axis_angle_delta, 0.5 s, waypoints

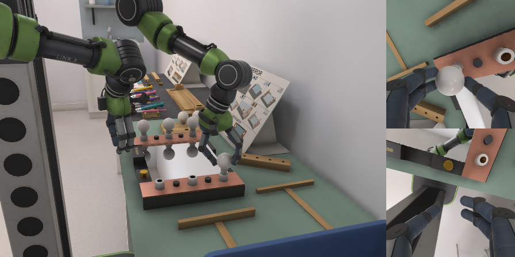R 125 -124 152, 0 0 -100, 34 -94 0, 31, tips 0 -24 145, 12 23 146, -12 23 146. L 398 -178 104, 23 -12 -97, -85 45 -26, 37, tips 0 28 145, 12 -27 146, -12 -26 146. Base. Camera 90 -908 505, 27 89 -37, 96 -28 3

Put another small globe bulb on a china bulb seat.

right position: 0.0 0.0 0.0; rotation: -0.93 -0.36 0.10 0.1; gripper: 3.0; thumb: 0.0 0.0 0.0; index: 0.0 0.1 0.0; middle: 0.0 0.0 0.0
left position: 0.2 0.1 -0.1; rotation: 0.00 0.00 -1.00 69.4; gripper: 2.3; thumb: 0.0 -1.2 -0.3; index: 0.0 1.1 -0.3; middle: 0.0 0.9 -0.2
base: 0.0 0.0 0.0
